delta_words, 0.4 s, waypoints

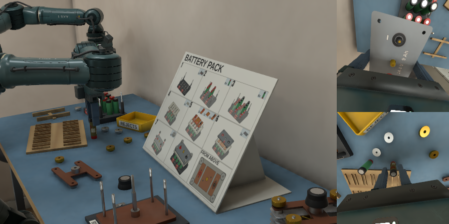R -252 427 1338, 0 100 -1, 47 -1 -88, 30. L -282 356 1721, 0 100 0, -89 0 -46, 106. Base. Camera 485, -2 29 96, 100 5 0

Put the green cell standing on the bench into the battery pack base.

R up 15 away 1 tipaway 0 L up 1 close 10 B501500500
